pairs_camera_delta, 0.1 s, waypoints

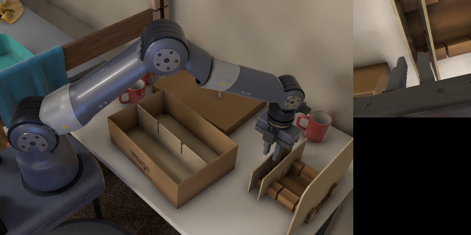R 273 103 1071, 0 74 68, 70 48 -52, 20. Base. Camera 914, 0 -74 -68

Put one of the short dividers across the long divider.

position x=+0 y=+22 z=+20 rotation rx=+0.0 ry=+0.1 rz=+0.3 | base forward=+0 left=+0 turn_left=+0.0
